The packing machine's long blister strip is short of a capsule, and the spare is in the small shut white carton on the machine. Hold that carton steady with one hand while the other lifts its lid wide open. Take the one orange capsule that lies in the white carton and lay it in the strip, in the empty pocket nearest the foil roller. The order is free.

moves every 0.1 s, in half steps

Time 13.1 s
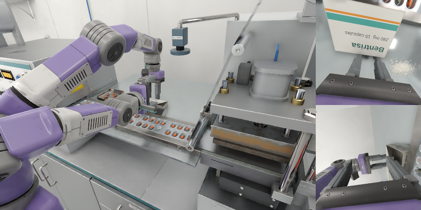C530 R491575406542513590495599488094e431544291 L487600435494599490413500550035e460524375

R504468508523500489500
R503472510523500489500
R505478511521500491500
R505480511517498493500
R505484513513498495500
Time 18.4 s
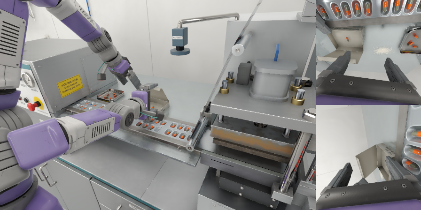C530 R490584407541522588491597480094e430551293 L466580431534589532430501572094e427485355

L534494559502498501500e596540507
L535508564e589550519
L535524569e582558529
L526536560e568556531
L512544545e553548525
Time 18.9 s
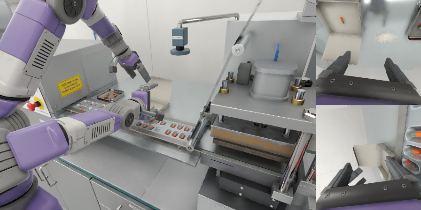C530 R490584407541522588491598480093e430551293 L475578445536588531431503572094e445496359

R503500500 L509530526503498507495
R497488493 L499504502
R492478473 L490488483503500502482
R490470441 L482482470
R489470411 L486486461499496502487
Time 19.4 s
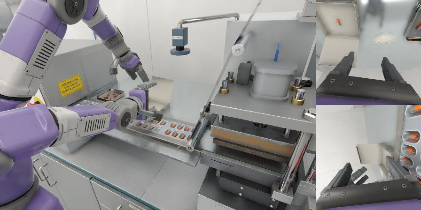C530 R489580399541523588491597479094e432540288 L474579444533588533430500571069e446495359

R484474398 L498494454496492502500
R480476397499500502500 L511504454495488504490
R476476402 L520512458494486505500
R475474404 L524516459494486505491
R475476404 L527518458494486505500
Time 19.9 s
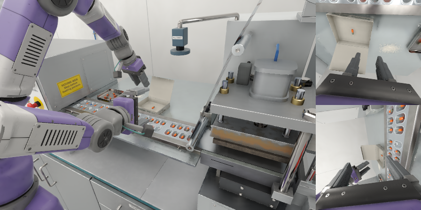C530 R484574375542524588490597478094e432519267 L477581433527591532423501564044e445491351

R475476404 L526516457494486505490
R473474403 L524514459494486505500e541512463
R473474403 L524516459494484505490e544516462
R475474404 L526520460494484505500e541518466
R474474405 L519526469495488504500e533518477
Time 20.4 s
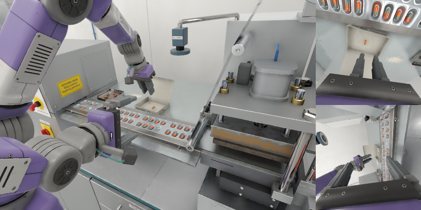C530 R477568348542524588490597478094e427507244 L484585422519594530415500553024e454494342

R474474405 L510534483e522516493
R474474405 L503534492e511512505
R473474403 L501524498e504506508
R475474404 L501512498e503504507
R477476408 Le500500503
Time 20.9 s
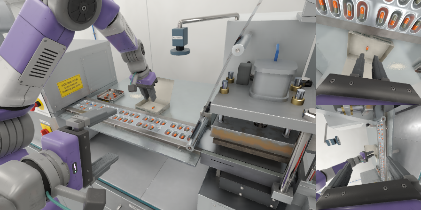C530 R470561320542524588490597478094e415501221 L486592420517594529414500551024e458497342

R480480425
R485484448 L500500500
R492490473
R497496490
hold
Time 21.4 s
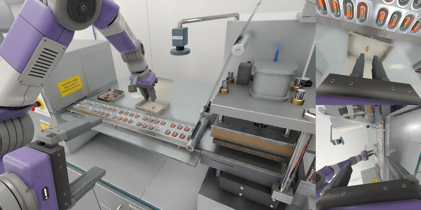C530 R467558310541524588490597478094e406500210 L486592420517594529414500551024e458497342

hold
hold
R500500500
hold
R502502501
hold
R502500501
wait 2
L509520504500500500497
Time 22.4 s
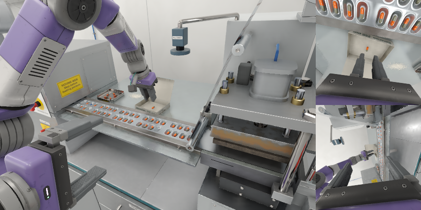C530 R467558310541524588490597478094e406500210 L486592420517594529414500551024e458497342

L519538508499500502497
L514542508
L505532503
L498522499501500498500
L498514499
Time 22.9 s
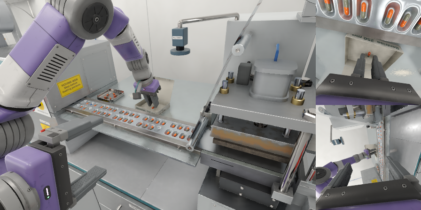C530 R467558310541524588490597478094e406500210 L488601421517594529414500551021e462502345

hold
L500502500
hold
L500500500500500500497
hold
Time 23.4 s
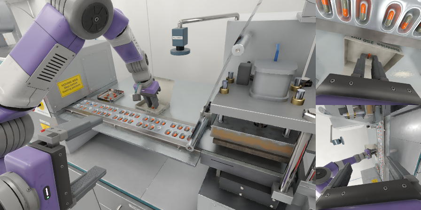C530 R467558310541524588490597478094e406500210 L488602421517594529414500551021e462502346

hold
L500500500500500500496
hold
L500500500500500500497
hold
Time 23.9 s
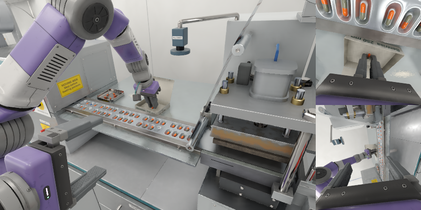C530 R467558310541524588490597478094e406500210 L488602421517594529414500551014e462502346

L500500500500500500497
hold
L500500500500500500497
hold
L500500500500500500497
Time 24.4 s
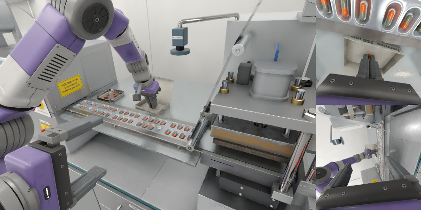C530 R467558310541524588490597478094e406500210 L488602421517594529414500551007e462502346

hold
hold
L500500500500500500508
hold
hold
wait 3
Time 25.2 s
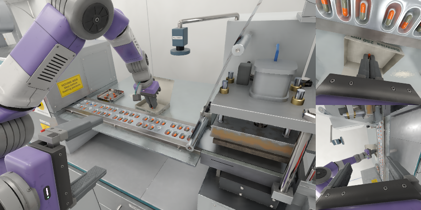C530 R467558310541524588490597478094e406500210 L488602421517594529414500551006e462502346

L500490500
L500476500
L501458498
L502450494
L503456468
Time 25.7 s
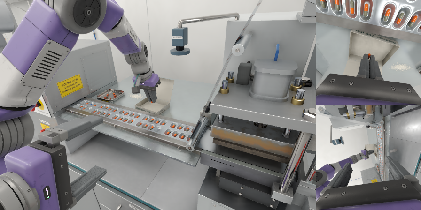C530 R467558310541524588490597478094e406500210 L488594420517594529414500551006e459499343

L507468439
L510482414e486474429
L511490405e489482421
L511494402e490486417
L509496404e489490416
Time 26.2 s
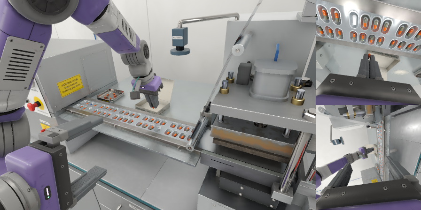C530 R467558310541524588490597478094e406500210 L490589396517594529414500551006e455492325

L509496404e487496415
L510500409
L506512436
L503526468
L503526490
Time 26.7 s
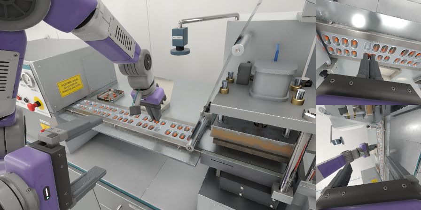C530 R467558310541524588490597478094e406500210 L492592379517594529414500551006e453492309

L501518496
L500508497
hold
R500500500
hold
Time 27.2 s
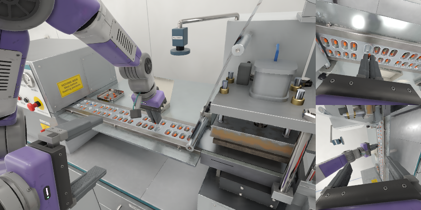C530 R467558310541524588490597478094e406500210 L492593379517594529414500551006e453492310

L500502500
L502512494
L504522491
L503522492
L501516496
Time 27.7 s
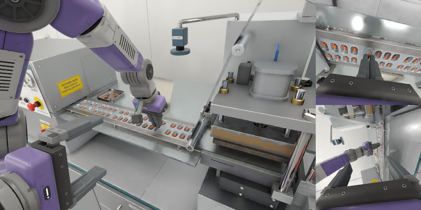C530 R467558310541524588490597478094e406500210 L493597378517594529414500551006e455493311

L498510499
L500506500500500500510
hold
hold
hold
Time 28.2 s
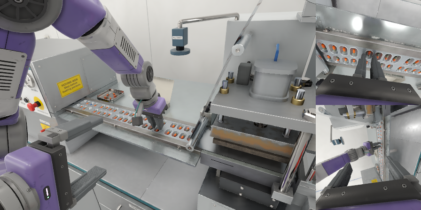C530 R467558310541524588490597478094e406500210 L493598378517594529414500551016e455493312

hold
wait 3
L500486500
L500472503
L502456511501500498500
L504450525505500496506
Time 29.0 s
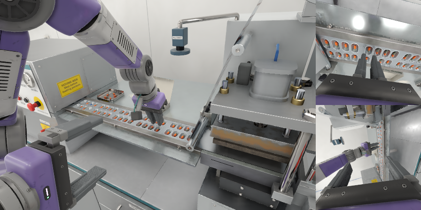C530 R467558310541524588490597478094e406500210 L493594378517594529414500551016e453492310

L512466560512500494500
L516488592516500492511
L519500612519500491500
L519502609520500489514
L515508589517500490500
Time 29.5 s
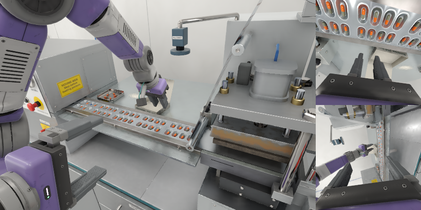C530 R467558310541524588490597478094e406500210 L497589401524588542414499550030e455492324

L513516568511500491500
L509520539
L506518516
hold
hold
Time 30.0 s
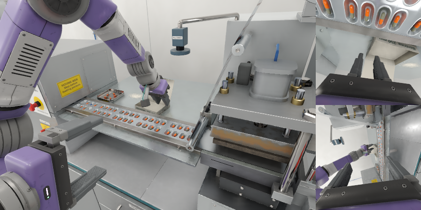C530 R467558310541524588490597478094e406500210 L499593411527584546414500550030e455493335

hold
L500502500
hold
hold
L498520496500512500500
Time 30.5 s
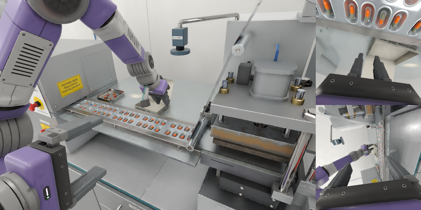C530 R467558310541524588490597478094e406500210 L499593411528584546414500551030e455493335

L499534494500524500500
L498528499500518500500
L500516500
L503508495500502500500
L501502498
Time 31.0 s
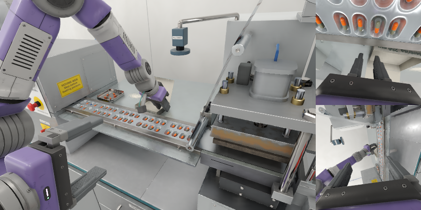C530 R467558310541524588490597478094e406500210 L499598410533584543420500560030e450493346

hold
L499500502500500500470
hold
hold
hold
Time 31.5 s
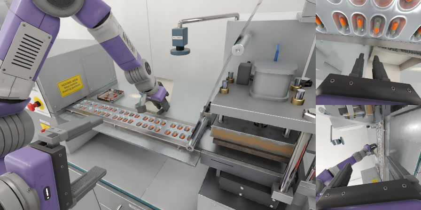C530 R467558310541524588490597478094e406500210 L499598410533584543420500560026e450492347

hold
hold
hold
hold
L500494503
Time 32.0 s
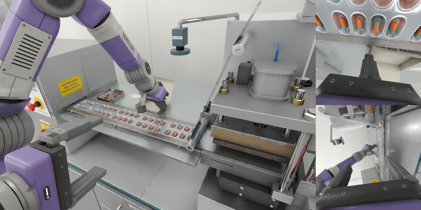C530 R467558310541524588490597478094e406500210 L499598410533584543420500560000e450492347

L502486504
L505474511
L507466522
L507472552e518512498
L508486582
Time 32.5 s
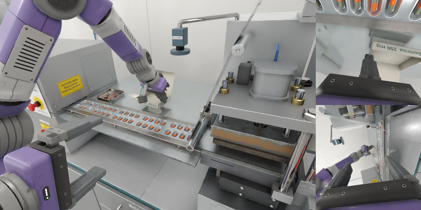C530 R467558310541524588490597479094e406500210 L500592418533584543420500560000e452493344

L508496599
L508500603
L506500602
L506500602
L509500602
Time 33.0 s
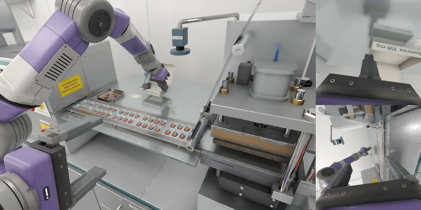C530 R467558310541524588490597478094e406500210 L502592443532584543420500560000e459506357

L509502602501502498500
L507502601
L506506595
L505518565
L502530531
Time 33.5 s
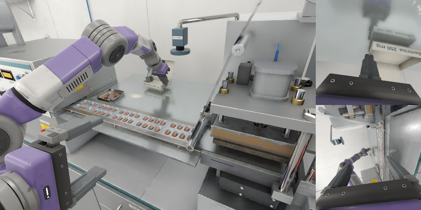C530 R467558310541524588490597478094e406500210 L504595467533584543421500561000e462524373

L501526508
L502516501
L500512500500500500500
L500510500500500500524
hold
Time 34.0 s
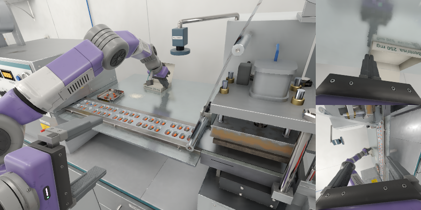C530 R467558310541524588490597478094e406500210 L504598468533584543421500561000e462527375

hold
hold
hold
hold
L500500500
hold
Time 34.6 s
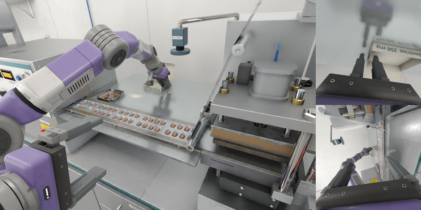C530 R467558310541524588490597478094e406500210 L504599468533584543421500561024e462528375

hold
L500488497
L497472493500500500503
L494456488e501472481
L488448479499498502518
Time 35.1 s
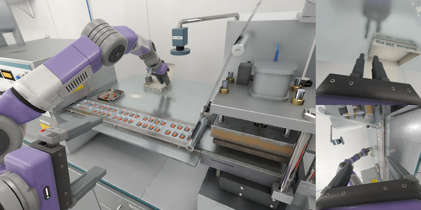C530 R467558310541524588490597478094e406500210 L504594467533584543421500561024e462524373

L483442458496496502500
L474440440492494504531
L471438430492492504500
L469440429493492507519
L469442426493492507500
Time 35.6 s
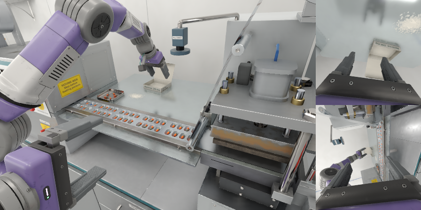C530 R467558310541524588490597478094e406500210 L496576450527587540417500556074e458506360

L469442426491492506517
L469442429491492506500e469444444
L472446436494494505506e468454448
L479460451495496504500
L486476468495496504500
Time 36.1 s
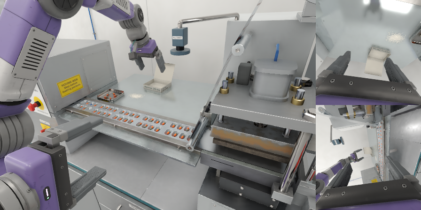C530 R467558310541524588490597479094e406500210 L489564434522590536414501551094e449492346

L492488487
hold
L500500500
hold
hold
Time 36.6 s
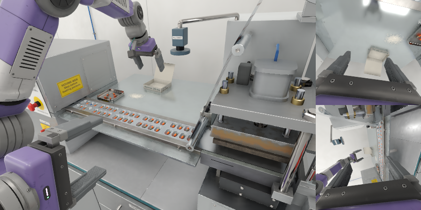C530 R467558310541524588490597478094e406500210 L489563433521591536414500551094e448491345

hold
hold
hold
